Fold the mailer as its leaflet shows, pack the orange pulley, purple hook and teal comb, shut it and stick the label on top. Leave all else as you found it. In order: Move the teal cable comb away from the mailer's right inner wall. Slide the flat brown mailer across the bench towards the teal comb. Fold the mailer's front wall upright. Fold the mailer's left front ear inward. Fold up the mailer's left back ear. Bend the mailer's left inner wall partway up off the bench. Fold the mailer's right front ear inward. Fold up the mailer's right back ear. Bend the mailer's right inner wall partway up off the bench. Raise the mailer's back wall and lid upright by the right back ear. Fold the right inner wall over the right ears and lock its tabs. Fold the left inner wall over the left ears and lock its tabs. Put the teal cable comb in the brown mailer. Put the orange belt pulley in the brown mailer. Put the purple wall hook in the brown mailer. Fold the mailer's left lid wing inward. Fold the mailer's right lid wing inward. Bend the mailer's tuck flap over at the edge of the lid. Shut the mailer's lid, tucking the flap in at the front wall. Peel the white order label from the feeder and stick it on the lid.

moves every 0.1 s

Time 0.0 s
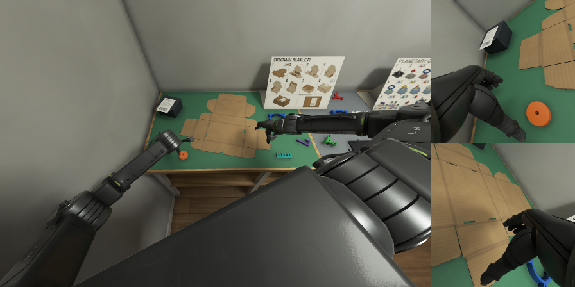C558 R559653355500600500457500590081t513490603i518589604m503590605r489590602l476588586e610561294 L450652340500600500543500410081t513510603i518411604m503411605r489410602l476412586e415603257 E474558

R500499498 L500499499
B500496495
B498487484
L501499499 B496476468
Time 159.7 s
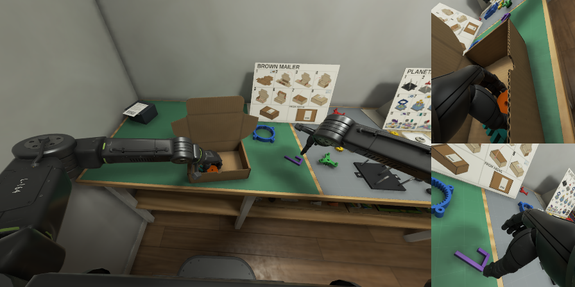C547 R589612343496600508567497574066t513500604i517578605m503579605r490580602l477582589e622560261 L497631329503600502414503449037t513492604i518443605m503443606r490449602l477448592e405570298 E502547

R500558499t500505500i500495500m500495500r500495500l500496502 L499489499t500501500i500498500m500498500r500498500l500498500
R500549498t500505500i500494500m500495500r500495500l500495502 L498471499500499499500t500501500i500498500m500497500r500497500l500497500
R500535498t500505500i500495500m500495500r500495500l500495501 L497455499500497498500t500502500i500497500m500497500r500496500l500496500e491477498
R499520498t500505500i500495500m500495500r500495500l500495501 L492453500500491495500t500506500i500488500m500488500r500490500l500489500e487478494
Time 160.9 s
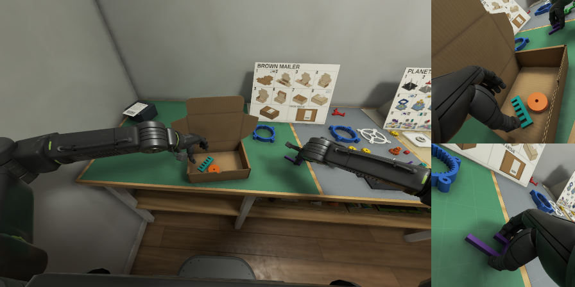C547 R589631343496600508567497574038t513512605i518563605m503562605r490561602l477562592e620565263 L483606331523597500447512416055t513495604i518427605m504427605r490427602l477425591e389562285 E502547

R499498499t500511498i500495499m500499499 L450488505495480483500
R500494499t501519497i500491499m500498499r500498500 L449489505494481483500
R500487499t500513498i500494499 L449489505494481483500
R500471499t500513498i500492498m500495499r500498499l500498500 L449489505494481483500
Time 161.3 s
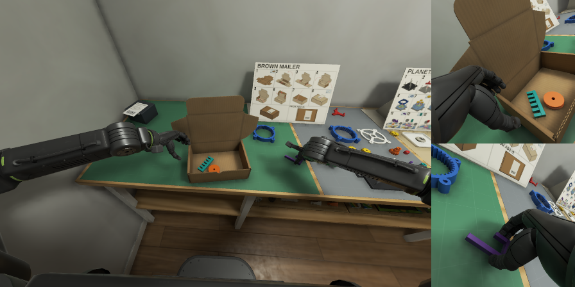C547 R589630343496600508567497574036t513515604i518563606m503563605r490559602l477560592e621565263 L467603333541591500469515406055t513495604i518427605m504427605r490427602l477425591e378562270 E502547

R499454500500499500500i499491498 L450489506495481483500
R494444499500496500500 L453491514495482483500
R488444499500491500500t501514498 L458493524495484482500
R481457498500484500500t501516497i500490498m500495499 L469498542494489481500e502499506
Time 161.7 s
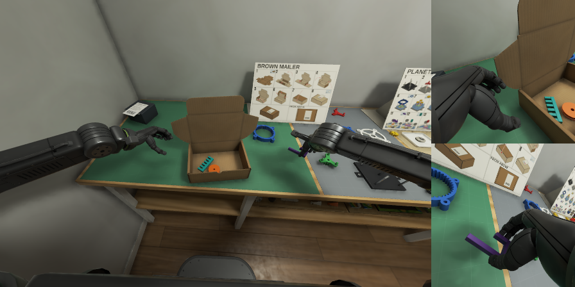C547 R589617343495600508565497576036t513514604i517562605m503563605r489558602l477558592e622561262 L454599336556583505489513401055t513495604i518427605m504427605r490427602l477425591e373560258 E502547

R476472499500479500500t501517496m500494499 L481503557495493481500
R472485499500476500500t501519496i500489498 L494505566496496482500
R470493499500475500500t501518496 L504506567497497484500
R470497498500475500500 L521505553499498488500
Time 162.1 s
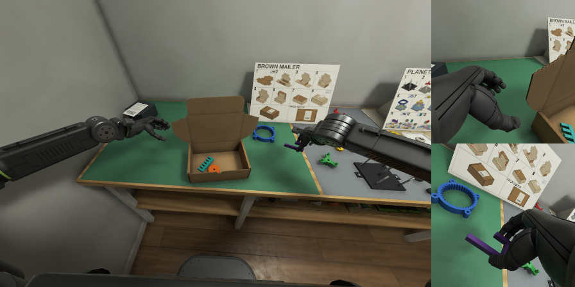C547 R580608343494600507544497590035t513515604i518562605m503563605r489558602l477558592e622559261 L449600356573569504499507400055t513495604i518427605m504427605r490427602l477425591e377563268 E502547

R471499498500477500500e499496504 L533504536500499493500
R479499497500483501500e498497504 L531501519
Le511499517
L509499502
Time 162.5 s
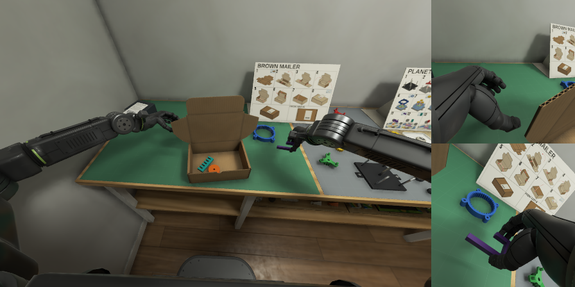C547 R572607342492600505524497597035t513515604i518562605m503563605r489558602l477558592e622558261 L458601366577564505500507400055t513495604i518427605m504427605r490427602l477425591e383565278 E502547

hold
hold
L501500499
hold
hold
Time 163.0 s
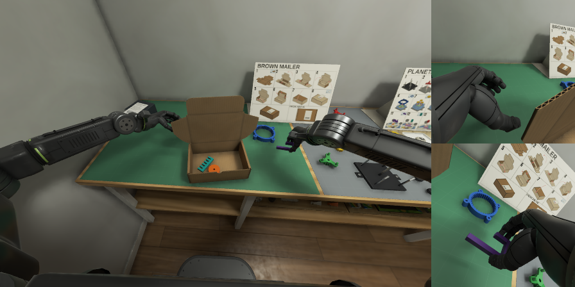C547 R572607342492600505523497597035t513515604i518562605m503563605r489558602l477558592e622558261 L459601366577564505500507400055t513495604i518427605m504427605r490427602l477425591e384565278 E502547

R501500499
hold
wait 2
R490499499500492500500
R481499499500484500500
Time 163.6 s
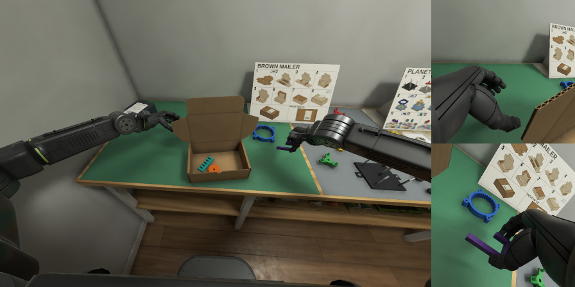C547 R572607342492600505522497597035t513515604i518562605m503563605r489558602l477558592e622558261 L459601366577564505500507400055t513495604i518427605m504427605r490427602l477425591e384565278 E502547

R473499499500478500500
R471499498500476500500
R470499498500475500500
R469499498501475500500
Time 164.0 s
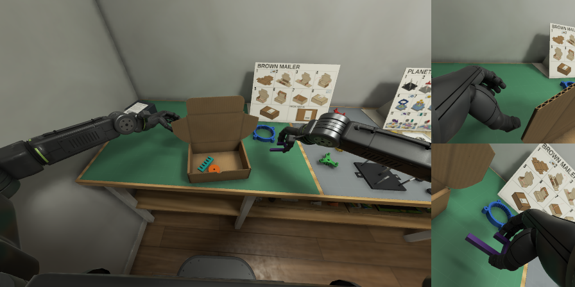C547 R563607342491600502497497600035t513515604i518562605m503563605r489558602l477558592e621558263 L459601366577564505500507400055t513495604i518427605m504427605r490427602l477425591e384565278 E502547

R469500498501475500500
R469500498500475500500
R469500498500475500500
R470499498500475501500
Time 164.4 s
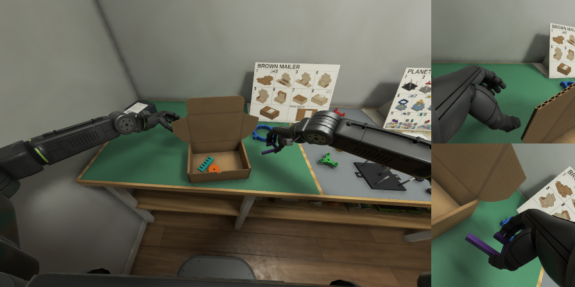C547 R553608341491600500470497595035t513515604i518562605m503563605r489558602l477558592e619558267 L459601366577564505500507400055t513495604i518427605m504427605r490427602l477425591e384565278 E502547

R470499498500475501500m500493498
R470499498500475501500
R469499498500475500500e487499520
R469499498500475500500e486498521
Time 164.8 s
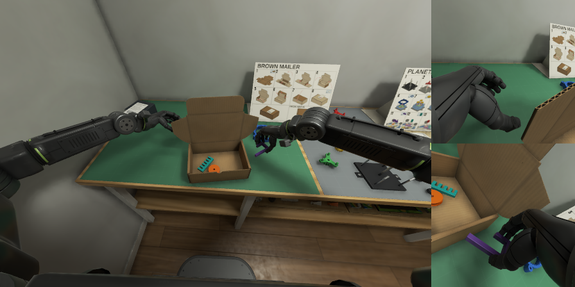C547 R543608341491600497444497583035t513515604i518562605m503563605r489558602l477558592e616559272 L459601366577564505500507400055t513495604i518427605m504427605r490427602l477425591e384565278 E502547

R469499498500475500500
R469499498501475500500
R469499498501475501500
R469499498500475501500
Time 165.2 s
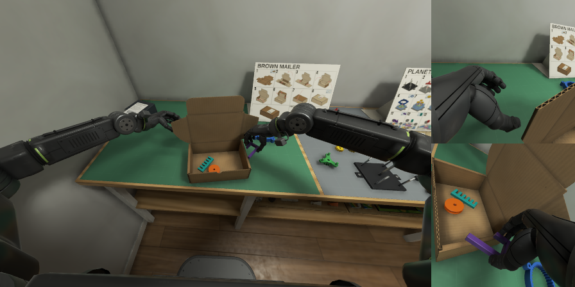C547 R533607341492600495424497565035t513515604i518562605m503563605r489558602l477558592e611559279 L459601366577564505500507400055t513495604i518427605m504427605r490427602l477425591e384565278 E502547

R469499498500475501500
R469499498500475500500
R469499498500475500500
R470500498500475500500
